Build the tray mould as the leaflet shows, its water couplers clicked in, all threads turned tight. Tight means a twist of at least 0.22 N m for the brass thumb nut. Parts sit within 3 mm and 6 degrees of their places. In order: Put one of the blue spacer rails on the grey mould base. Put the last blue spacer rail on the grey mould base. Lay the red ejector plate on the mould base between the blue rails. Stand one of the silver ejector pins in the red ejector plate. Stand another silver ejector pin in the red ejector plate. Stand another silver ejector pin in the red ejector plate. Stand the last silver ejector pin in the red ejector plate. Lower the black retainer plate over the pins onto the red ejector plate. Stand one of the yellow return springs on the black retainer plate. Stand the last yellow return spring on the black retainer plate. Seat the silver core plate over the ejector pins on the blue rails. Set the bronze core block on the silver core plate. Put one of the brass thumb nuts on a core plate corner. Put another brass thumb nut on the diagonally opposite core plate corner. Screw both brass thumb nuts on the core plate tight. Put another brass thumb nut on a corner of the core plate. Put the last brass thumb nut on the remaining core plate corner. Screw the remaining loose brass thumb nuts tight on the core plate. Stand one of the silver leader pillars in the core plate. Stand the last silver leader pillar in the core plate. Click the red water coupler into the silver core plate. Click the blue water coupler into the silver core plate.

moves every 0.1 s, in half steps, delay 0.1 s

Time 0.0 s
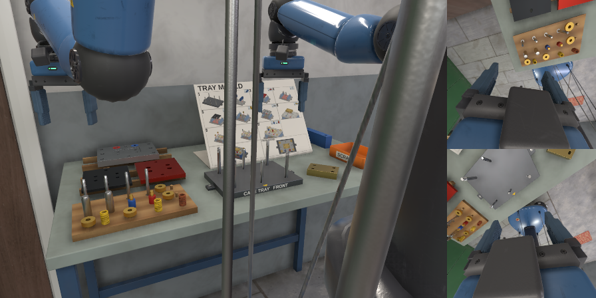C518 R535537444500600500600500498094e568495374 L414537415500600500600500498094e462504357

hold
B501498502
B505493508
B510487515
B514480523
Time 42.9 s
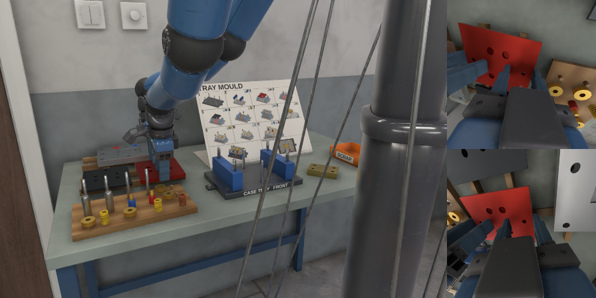C518 R443587486508598479464522591048e502495465 L453588462492598521536522409047e486496384

R507480486 L494474513
R506456483 L495448511
R506438474495494497500 L497426501505496503500
R507430459495490497500 L500418487505490503500
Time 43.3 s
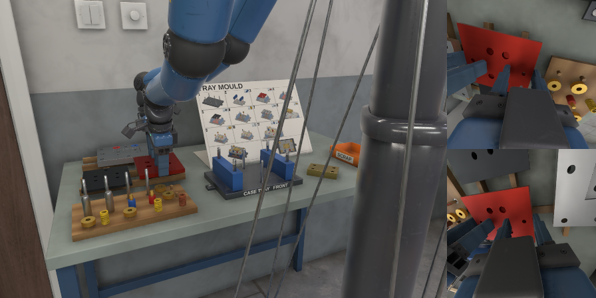C518 R442580485508597479464522590048e504497463 L452582461492598520537521409048e488498381

R504432442496486498500 L502422472505486503500
R504442428496480498500 L504432460505482503500
R502454419495476497500 L504444451505478503500
R500464413494476495500 L501454447505476503500
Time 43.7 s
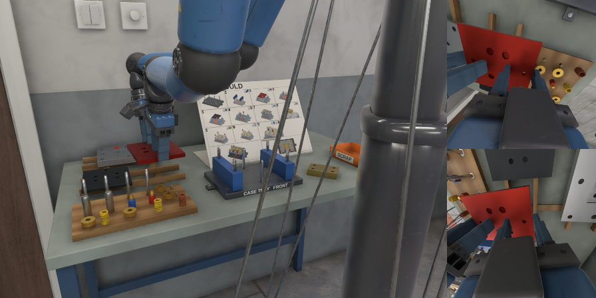C518 R442566474510598481453522585048e509500457 L454568452490598519547521414048e492504370

R501472411495474496500 L502462445505474503500
R502478410495474497500 L503468444505474503500
R505480407495474497500 L502472441505474504500
R505482407495474496500 L502472441505474504500
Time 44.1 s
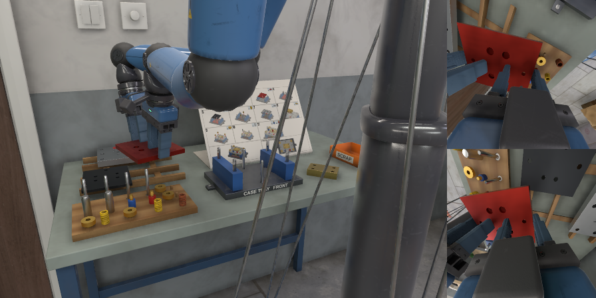C518 R440560457514598483438522575048e510502450 L456562437486598516563521425048e498507357

R507484412495474496500 L502474445505476503500
R506484419495476496500 L499476451505478504500
R508488433495480496500 L496480462505480504500
R508492451495486496500 L494482475505486504500
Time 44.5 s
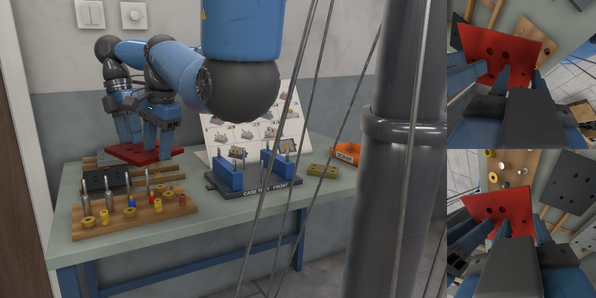C518 R438556439517598486425522562048e509501444 L459558423483598513576521438048e504509344

R510496469496492494500 L491486491505492504500
hold
L491492509
hold
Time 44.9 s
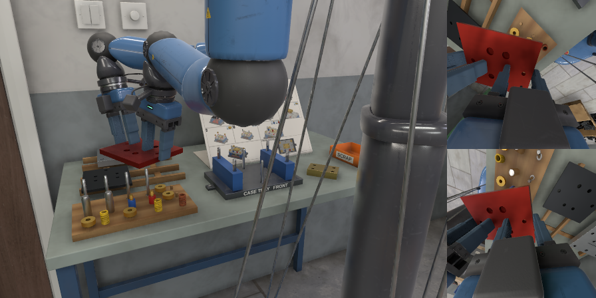C518 R438556436518598487423522560048e508501443 L459557421483598513578521440048e505509342

hold
B499499499
B496498492
B491495480
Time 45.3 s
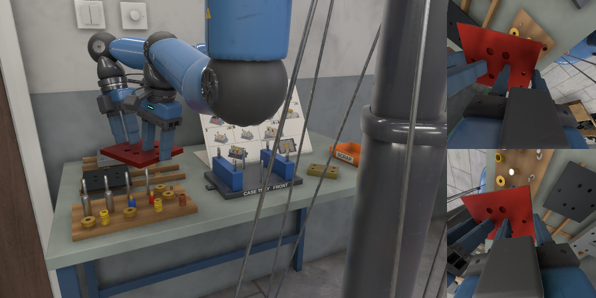C518 R439556437518597486423522560048e508501443 L459557421483598513577521440048e505509343

B484492465
B478488452
B473486442
B470484435
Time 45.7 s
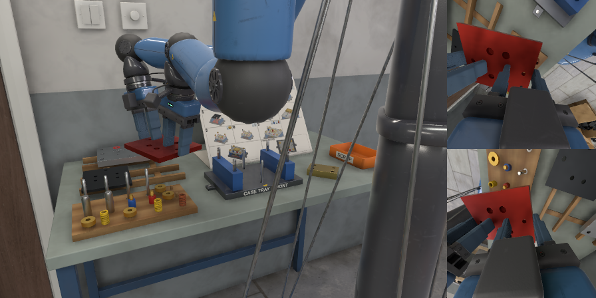C518 R453556450516597484431523568048e521501447 L472558432485598515570521432048e508509347

B468484430
B468484428
B469485430
B471486435
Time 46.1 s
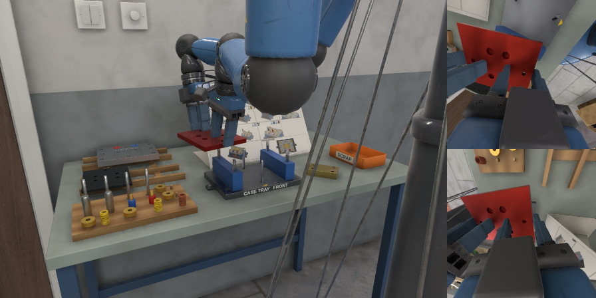C518 R486556469512597481447522582048e550501451 L501557447488598518553521418048e516509356

B474487443
B479489453
B484492465
B491495479
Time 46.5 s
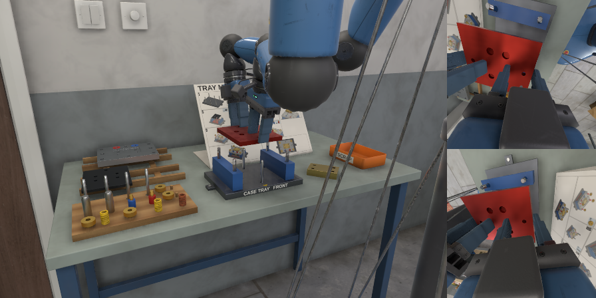C518 R513556477509598480461522589048e575501449 L524557454491598519539521411048e525509362

hold
hold
hold
hold
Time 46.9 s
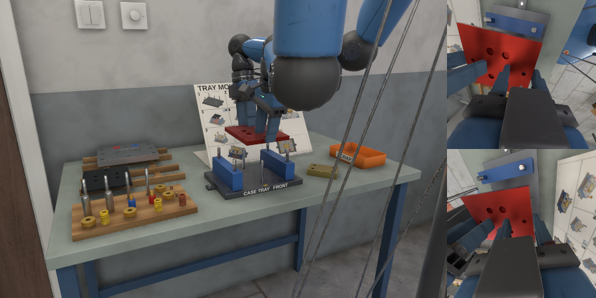C518 R516556478508597479463522590048e580501449 L526557454492598520537521410048e527509363

hold
hold
hold
hold
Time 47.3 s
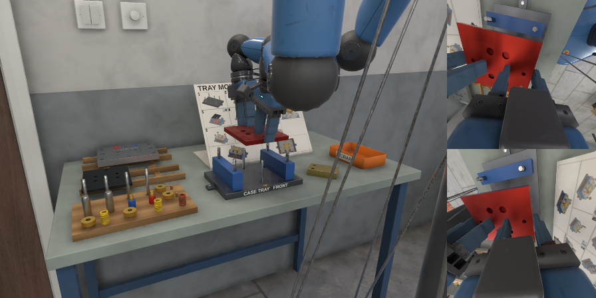C518 R516556478508597479463522590048e579501449 L526557454492598520537521410048e526509364

hold
hold
hold
hold
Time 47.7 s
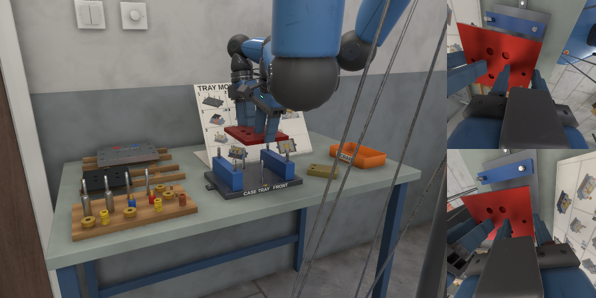C518 R516556478509597479463522590048e580501449 L526557454492598520537521410048e527509363

hold
hold
hold
hold
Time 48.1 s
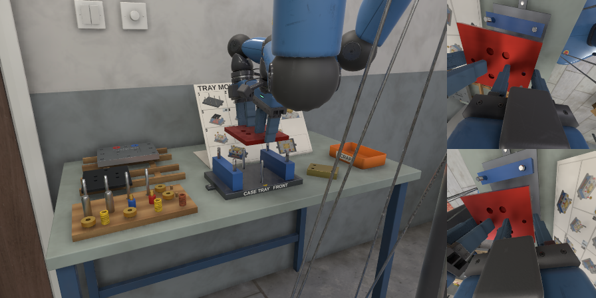C518 R516556478508597479463522590048e580501449 L526557454492598520537521410048e527509363

R503512484495498497500 L493502510
R503522479495496497500 L493512505506496501500
R505524480 L495516506
R507522486 L496512509507498503500
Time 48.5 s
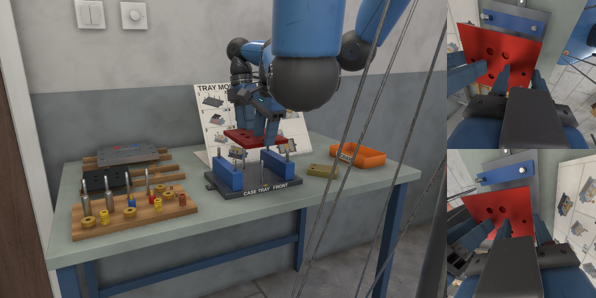C518 R516559477509597479462522590048e579501448 L526560453492598519539521410048e527509363

L497502512
R508506488
R508502488 L496492513
hold
R506504487 L496496513
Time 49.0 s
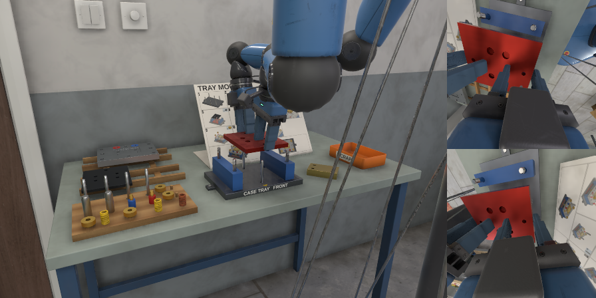C518 R516561477509597479462522590048e579501448 L526562453491598520539522410048e527509362

R505524489495498497500 L493514514504500502500
R503542490493498497500 L490530515
R503544490 L490530515504500502500
R504534491493500497500 L493522514
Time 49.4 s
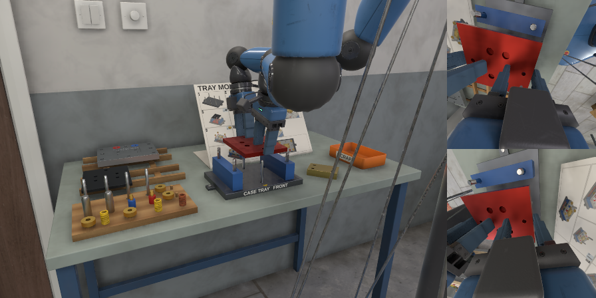C518 R515565477509597479461523589048e578501449 L525567453492598519538520410048e527509363

R507526490 L496516513
R508524488 L496516513
R509534486 L497524512
R509546486 L497536512
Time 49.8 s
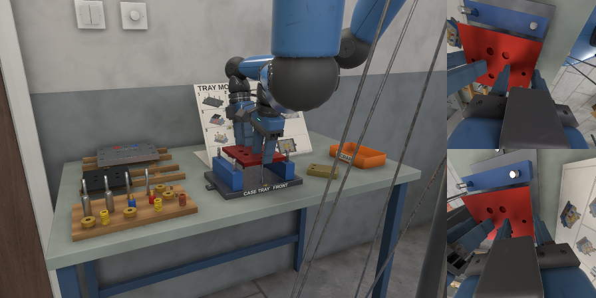C518 R515573478509597477462524589048e576499450 L525574454492598518538520410048e527509364

R509556486 L496546513
R509560486 L496548513
R509550486 L497538514
R509534486 L497524514
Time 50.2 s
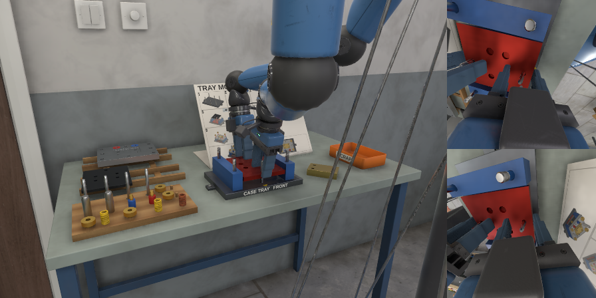C518 R514584478509597478462524589048e573497453 L525585454492598518538520410048e527509366

R509518486 L497508514
hold
hold
R506502492 L498494508
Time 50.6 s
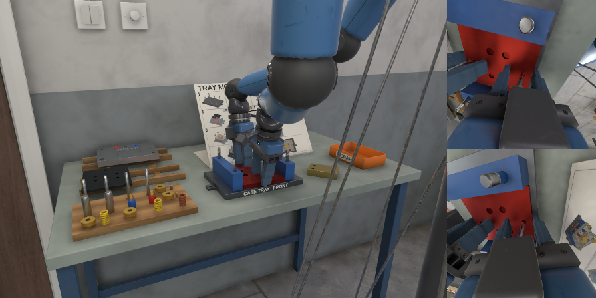C518 R514587477509597478462524589048e571496453 L525588454492598518538520410048e527509366

R504502497 L501494503
R504500502 L503494499
R502498505 L504494495
R499498506 L503498493
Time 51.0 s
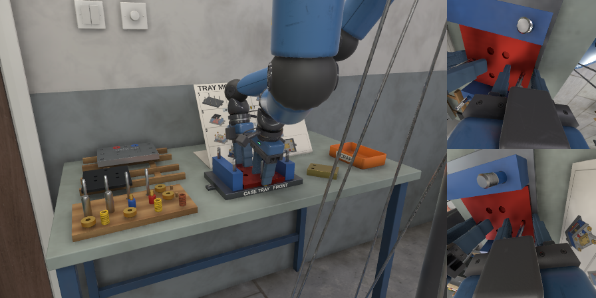C518 R515588478510597476462526589047e570495454 L525588454491598520538522410046e527509365

hold
hold
hold
hold
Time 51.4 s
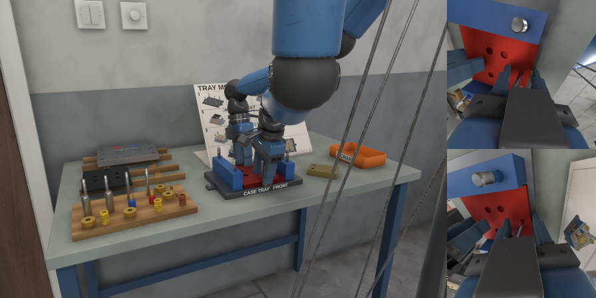C518 R515588479510596476462526589047e569494455 L526588453491597521538523410046e527509364

hold
R498500499 L498498499
hold
hold
hold
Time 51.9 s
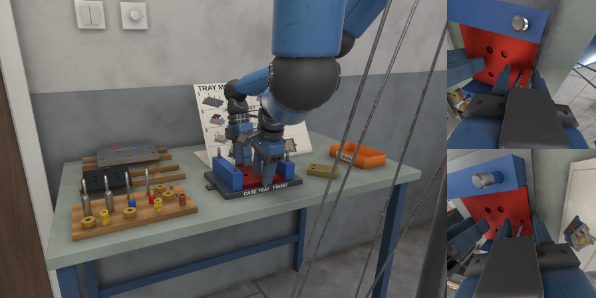C518 R514588479510596475462527588047e569494456 L525587453491597521538523410046e527509364

R497466501 L500466500
R500432500 L498432499
R506412501500502500500 L496410498
R513404502500506500500 L488402497498500499478
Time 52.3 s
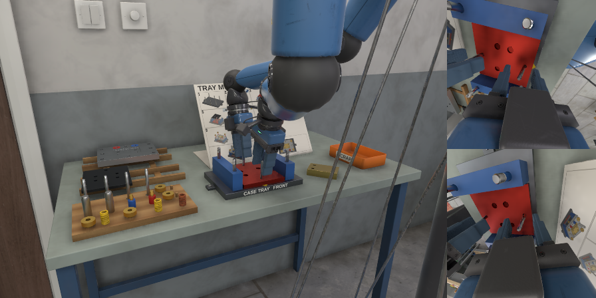C518 R514578479510596476462526589047e572497453 L525578453491597521538523410046e527509362

R528412507502518501500 L464412491496502498500
R545432513504528500500 L435432486495502497500
R556454518504534500500 L413456482493502497500
R557470519504538500500 L399476480492504498500
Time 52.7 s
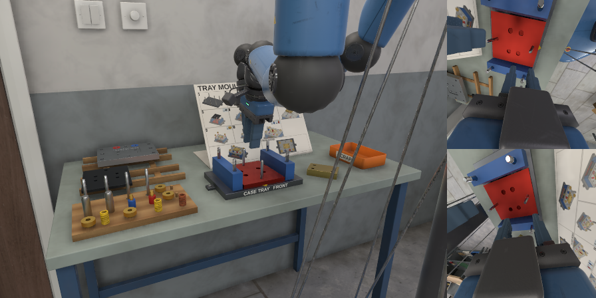C518 R521561481505597477476523594047e582502449 L515560451493598518538520409024e527509360

R559480520504538500500 L393490477490506497500
R557486519505536498500 L393496477490504497500
R557492521505536498500 L391500478492504498500
R557494521505536498500 L389502477492504498500
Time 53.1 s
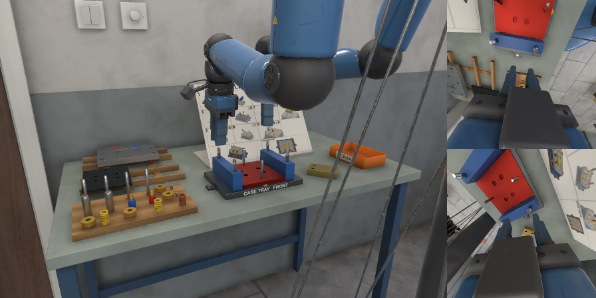C518 R535557486498598481507519598047e595506444 L489558445497599512534512407024e525509367

R557494519505536498500 L390500475490504497500
R557496519505536498500 L390500475490506497500
R557496519504536497500 L391504478492506498500
R557496519504536497500 L392510479491504500500
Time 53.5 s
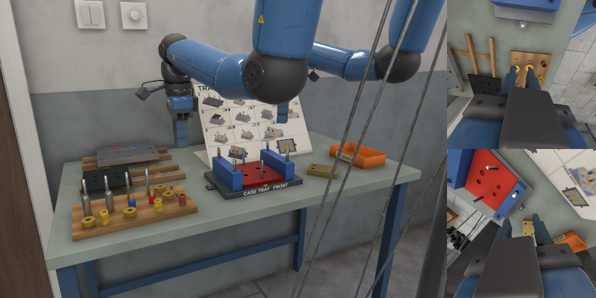C518 R547556490495599485530516594047e602508440 L468559441499600506531506405024e519508373

R559496520505536498500 L403522480491504500500
R559496520506536496500 L419532483494502499500
R559494520504536495500 L452538490496502500500
R559494520504536495500 L480538495
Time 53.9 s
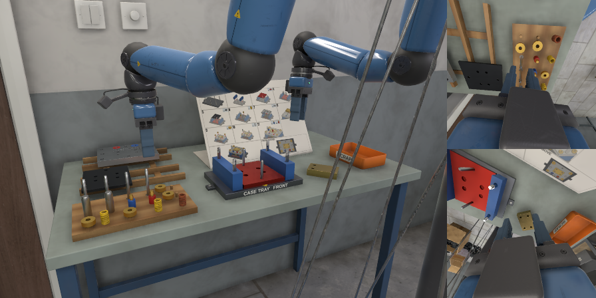C518 R560555494493599490556512582047e607509435 L449564437501600501529500404024e507505381

R560496518504536495500 L495524497
R560496518504536495500 L500508500
R560494518504536495500
R559494520503536495500
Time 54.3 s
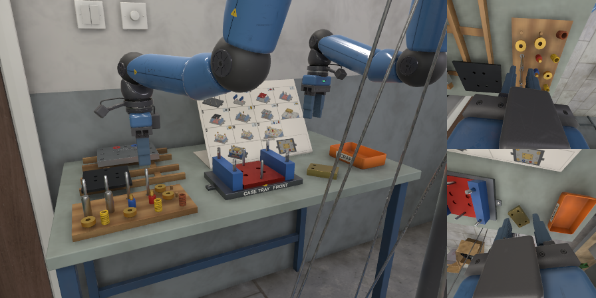C518 R573554498494600495577508564047e610509431 L447568437500600500528500404024e506504382

R559496520503536495500
R559496520503536495500
R560494518503536495500
R558494517503536495500
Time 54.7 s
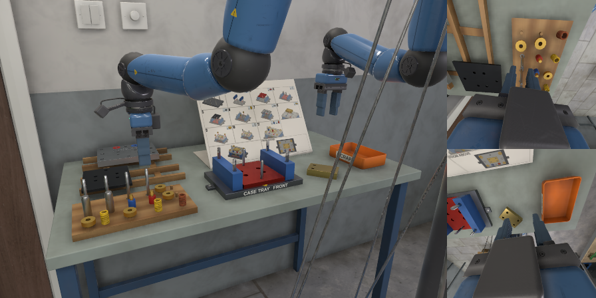C518 R586552502496600498591504540047e611509429 L447569437500600500528500404024e506504382

R552496516503532495500
R545496513501526494500
R527496509500516496500
hold
